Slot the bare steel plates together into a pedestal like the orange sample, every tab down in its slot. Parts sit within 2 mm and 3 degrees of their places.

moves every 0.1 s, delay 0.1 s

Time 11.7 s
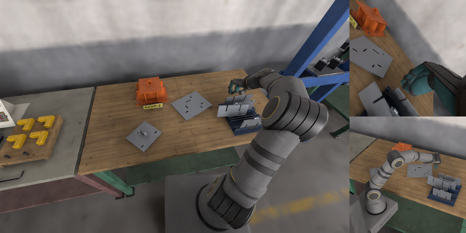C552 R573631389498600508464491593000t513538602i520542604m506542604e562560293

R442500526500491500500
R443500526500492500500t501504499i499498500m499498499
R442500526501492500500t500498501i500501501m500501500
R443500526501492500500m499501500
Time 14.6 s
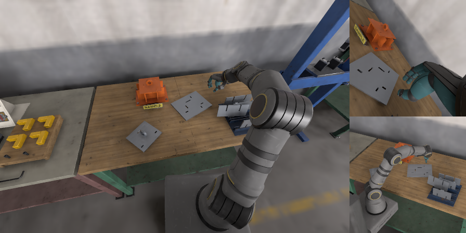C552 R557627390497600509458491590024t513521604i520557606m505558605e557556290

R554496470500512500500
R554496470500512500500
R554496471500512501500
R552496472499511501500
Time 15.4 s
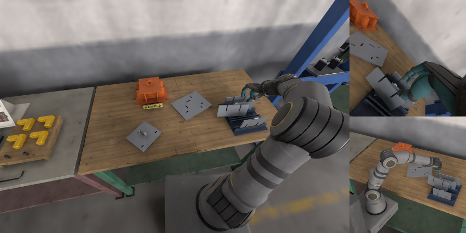C552 R594624369498600509485491598024t513521604i520557606m505558605e560553280

hold
hold
hold
hold
hold
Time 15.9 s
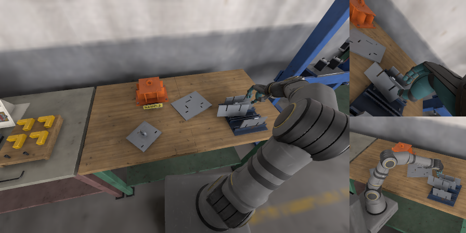C552 R596625369499600509486491599024t513521604i520557606m505558605e561553279

R496505506499501500500
R491511512498502499500
R483522523497504499500
R476530531496505499500
R471537537495505500500
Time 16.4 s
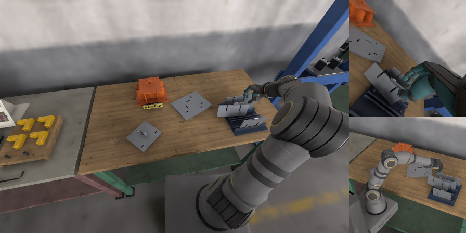C552 R591631375500600506490494599024t513521604i520557606m505558605e561555284

R471539537495505500500
R478539526496504499500
R486537513498503499500
R495531501
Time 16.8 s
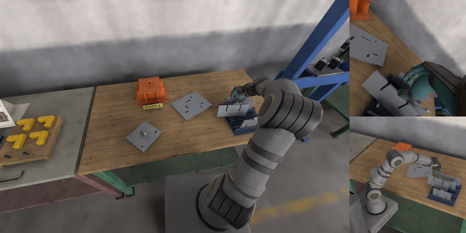C552 R583643384500600500494500600024t513521604i520557606m505558605e561561295

R498526496
R500522494
R500520494
R501519495
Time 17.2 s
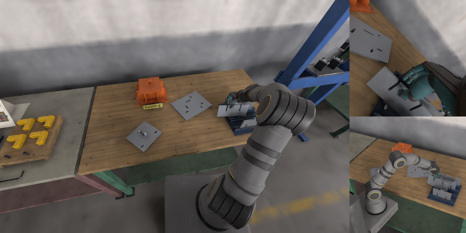C552 R582653383500600500495500600024t513521604i520557606m505558605e564563296

R501517495t500503500i500496500m500498500
R501511496502500500500t500505500m500496500
R500505496504500500500m500496500
R500501495506500501500t500501500m499500500
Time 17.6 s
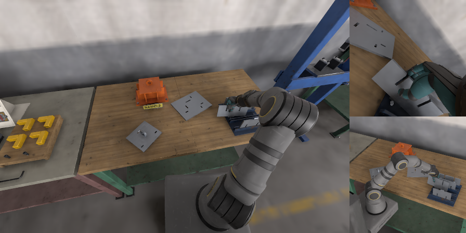C552 R582659382500600502495498600017t513525604i520554606m505555605e567565295

R500500494508500501500t500506499i500496499m500498500
R501500494508500501500t500501500i500498500m500499500
R501500494508500500500t500506498i500496499m500497499
R500500494508500500500t500498500i500501500m500499500
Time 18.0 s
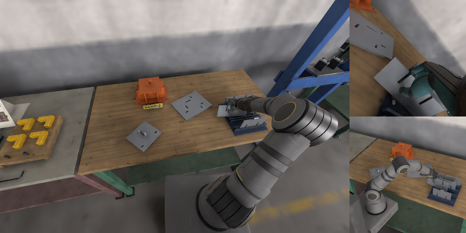C552 R582659380500599510495490599013t513528604i520552606m505554605e576566289

R500499494508500500500t500498501
R501499494508500501500
R501499495508500501500
R501500494508500501500m500498500
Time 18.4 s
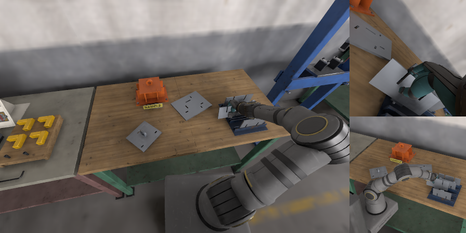C552 R582659378499598521496479598015t513526605i520553605m505554605e586571280

R500499495509499501500
R500499495508499500500
R500499496507500500500e520525479
hold
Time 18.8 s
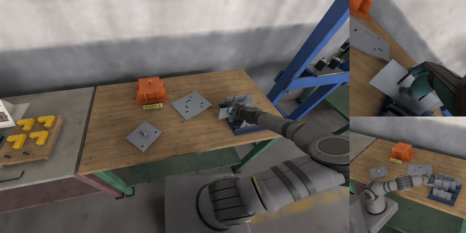C552 R582658377499595531495469595014t513526605i520553605m505553606e595580272

hold
hold
hold
R501500500500498501500
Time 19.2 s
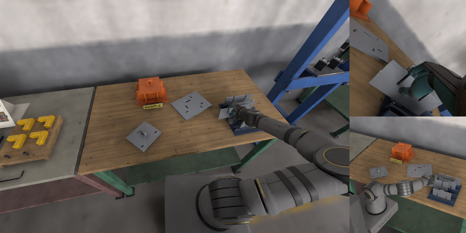C552 R582658376499595532495468595014t513526605i520553605m505553606e596582270

R501500500500497500500
R502500499499496500500
R502499499499496500500
R502499500499495500500
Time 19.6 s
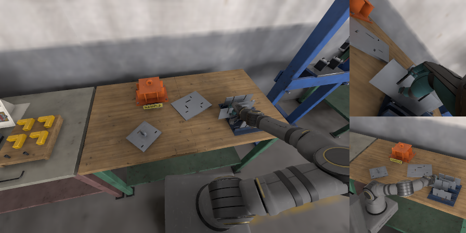C552 R582658376498595532492468595014t513526605i520553605m505553606e596581270

R502499500499495500500
R501500500499495500500
R501500499499496500500m500500499
R501500499499495500500m500501500
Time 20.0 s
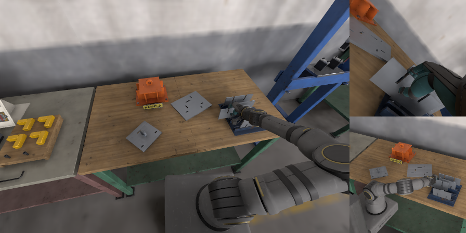C552 R583658376496595530486469594014t513526605i520553605m505552605e595580271

R502500499499495500500
R503500500499495500500
R504500501499496500500
R507499501m500499500
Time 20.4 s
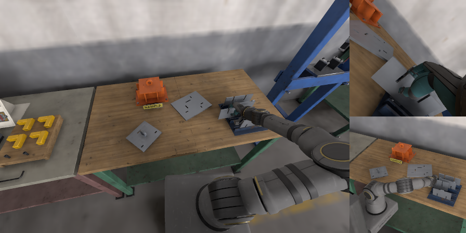C552 R584658375494595529481470594015t513526605i520553605m505553605e594579272

R510499502498499499500
R511499503
R511500503
R508500502
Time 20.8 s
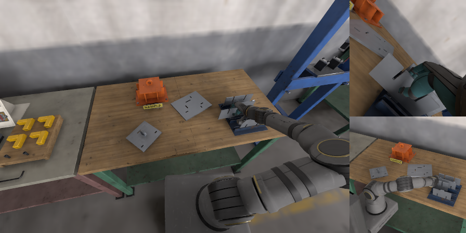C552 R588658376494596527479472594014t513526605i520553605m505552605e593578274

Rm500501500
hold
hold
hold
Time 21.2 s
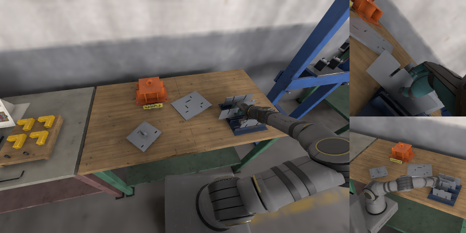C552 R589658376494596527479472594014t513526605i520553605m506551605e593578274

Rm500502500
hold
hold
R500501501497500500500
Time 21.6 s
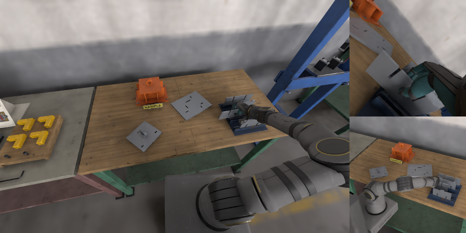C552 R589658376495596527479472594014t513526605i520553605m506552605e593578274

R500501501495500499500t500501499m500503501
R500501501494500499500
R500500501495500499500
hold
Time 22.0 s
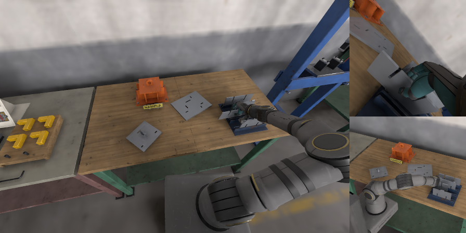C552 R589658376495597522478477595015t513525604i520553605m506553605e590574277

hold
R500500502498501500500m499502500
Rt499500500i500497500m499498500
Rt500499500i500495500m500495500
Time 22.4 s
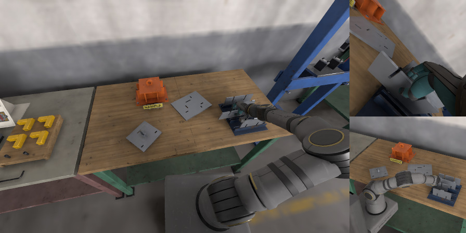C552 R589658376496598521478479595015t513525604i520552605m505552605e589573278

Ri500495500
Ri500494500m500495500
Ri500494500m500495500
Ri500494500m500495500
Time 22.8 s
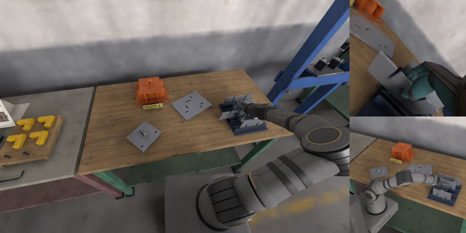C552 R589658376496598520479480596011t513523604i520547606m505547605e588573279

Rt500502499i500498499m500499499
Rt501508498i499497498m500498498
Rt501515496i498495497m499496497
Rt502519494i498495496m499494496
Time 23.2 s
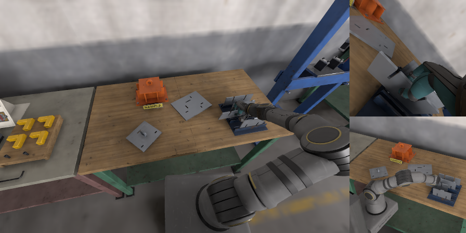C552 R589658376496598520479480596004t513525604i519541605m505543604e588573279

hold
Rt502517494i498491495m500494497
hold
Rm499493497
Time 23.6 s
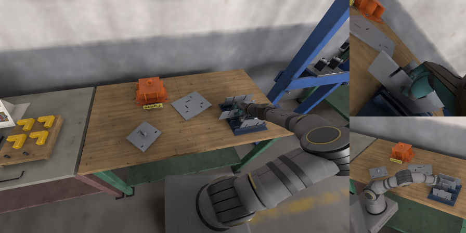C552 R589658376496598520479480596001t513529603i519542605m505543603e588573279

hold
hold
hold
R500491500
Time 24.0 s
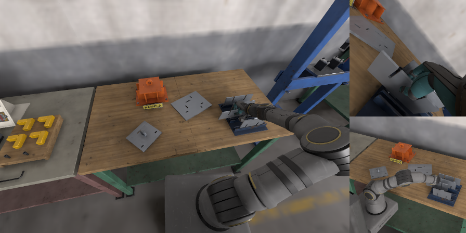C552 R589658376496598520479480596001t513528604i519542605m504542604e588573279

R500481500
R500466501499500500500
R499456501497500499500
R499445501494500498500
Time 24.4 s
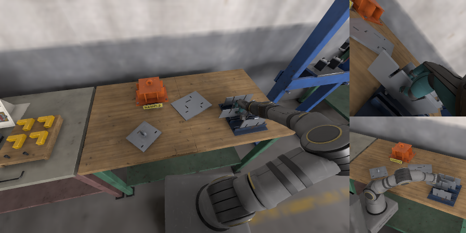C552 R589651376496598519479480596001t513528604i519542605m504542604e583567278

R498442501492500498500
R499450501492500498500t501517494i498491496m501493496
R499464501494500499500
R500481500
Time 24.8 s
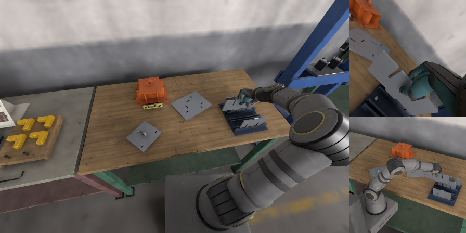C552 R588632376498600510478490597001t513528604i518542605m506542604e571558280

hold
hold
hold
R493498504499499500500
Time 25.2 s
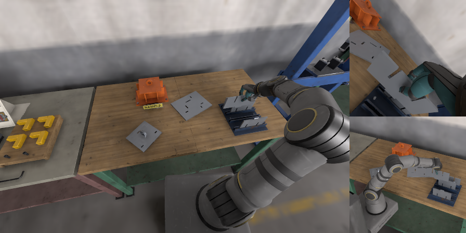C552 R588630376498600509478491597001t513528604i518541605m507542604e570557280

R483498510499497500500
R468498518500494500500
R456498524500492499500i499492497
R447497528500491499500
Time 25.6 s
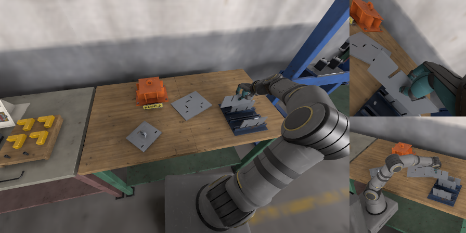C552 R581631380498600508474492596001t513528604i518541605m507542604e568558283

R443498530500490499500
R442498531500490500500
R442498532500489500500
R442497532500489500500
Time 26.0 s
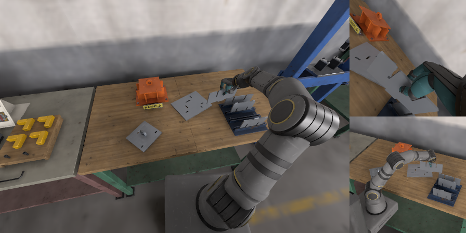C552 R561631391498600507462492592001t513528604i519542605m507542604e564561292

R442497531501489500500
R442497531501490500500m497492495
R443499531501490500500
R446505529500491500500
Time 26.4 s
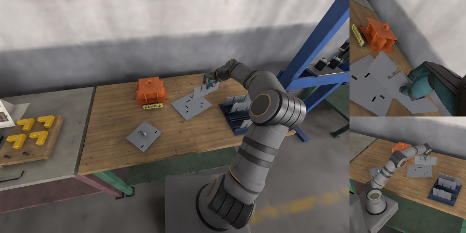C552 R537631404497600507449492585001t512528604i519542605m502542604e558567303

R453514525500492500500m502494496
R466526518501494500500
R480536511501496500500
R492541505
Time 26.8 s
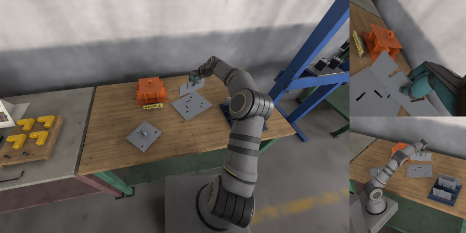C552 R524638411497600507442493581001t513528604i519542605m505542603e553576313

R498541501
R501534499
R501525499
R501512499t500516494m499492496
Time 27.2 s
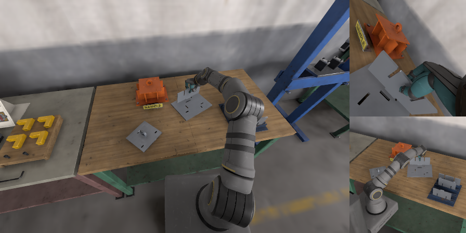C552 R523653411496600507441492581001t513528604i519542605m505542603e554582316

hold
hold
hold
hold
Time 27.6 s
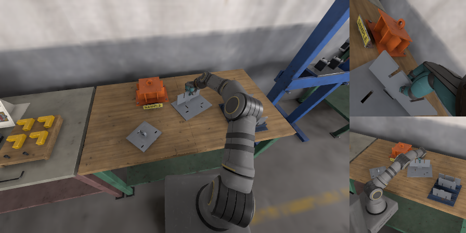C552 R523655411496600507441492581001t513528604i519542605m503541604e554583316

hold
hold
R501496499
hold
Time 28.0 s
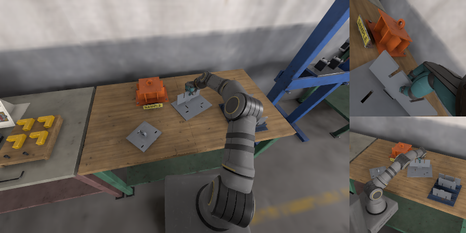C552 R523655411496600507441492581001t513528604i519542605m502541604e554583316

Rt499516494m502493496
hold
hold
R500497499500498499500
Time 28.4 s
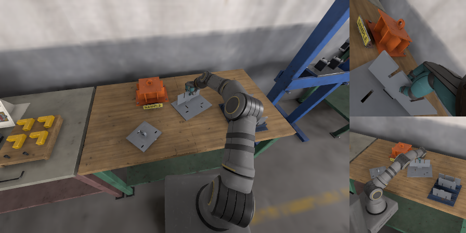C552 R523655411496600507441492581001t512528604i519542605m506542604e554583316

R500498499500497499500
R500498499500496498500
R500499499500496498500
R500501499
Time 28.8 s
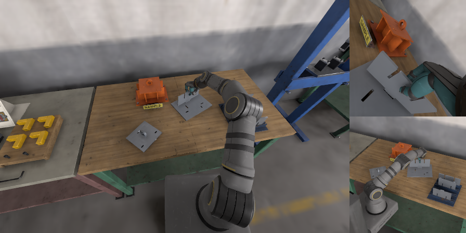C552 R523655411498600507438493578001t512528604i519542605m506542604e554584316

R500504499
R501506499
R501507499
R500507499499500500500
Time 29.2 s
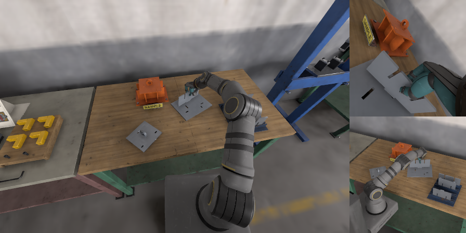C552 R523656412499600507437493577001t512528604i519542605m506542604e554585317

hold
hold
hold
hold
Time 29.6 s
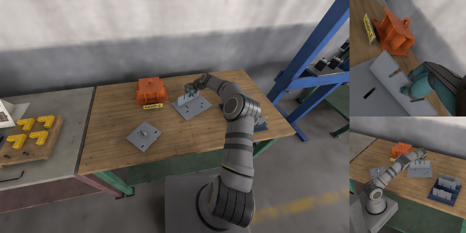C552 R523658411499600506437494577001t512528604i519542605m506541604e554585317

R501500500t500512496i499494497m498494496
R501499500t500504499i500498499m499498499
Rt500499500i500501500m501500500
Rt500499500i500501500m501501500
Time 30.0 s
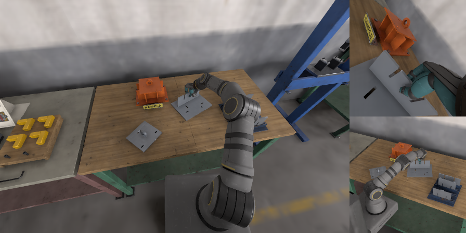C552 R523658411499600506437494577003t512527604i519543605m506542604e554585317

Rt500498500i500502500m501502500
Rt500498500i500502500m500503500
Rt500495500i500506500m500507500
Rt500497500i500508500m500508500
Rt501500500m499507501
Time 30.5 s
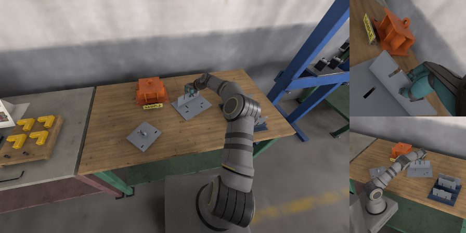C552 R523658411499600506437494577011t512523604i519547605m506547604e554585317

R500500500t501503500
Ri501502500
hold
R500500500
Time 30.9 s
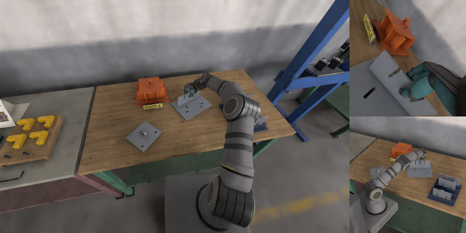C552 R523658411499600506437494577015t513525604i520553605m505553605e554586317

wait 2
R500491500t500496500i500505500m500505500
R500481500
R501464500t500496500
R503453499i500501500
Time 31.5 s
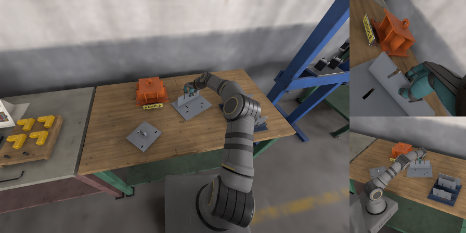C552 R523653411499600506437494577023t513522604i520558605m506557605e553583316

R517451498500503501500
R533459496500506501500
R550475494500509501500
R560489493500510500500
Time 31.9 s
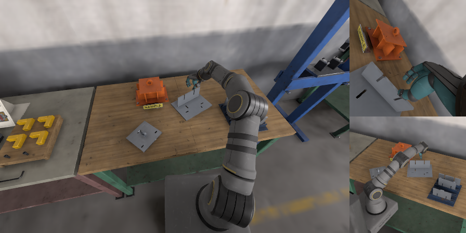C552 R530638411498600507440493580024t513521604i520558605m506558605e556576311

R565499493499511500500
R566501493499511501500
R565501493499512501500
R565500493500512501500
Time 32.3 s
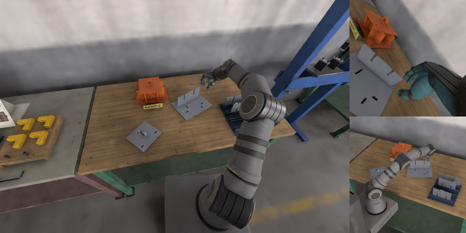C552 R553637408498600506452493587024t513521604i520558605m506558605e564575307

R565500493500512500500
R565501492500511500500
R565501493500511500500
R565501493500511500500
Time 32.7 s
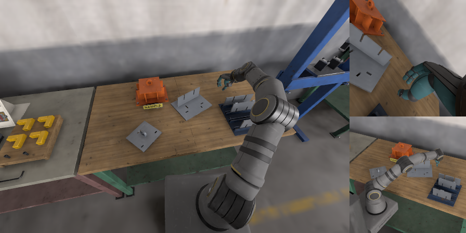C552 R576638406498600507465493593024t513521604i520558605m506558605e571577305

R562501493500511501500
R556502494500510501500
R540508495500507500500
R523513498500504500500
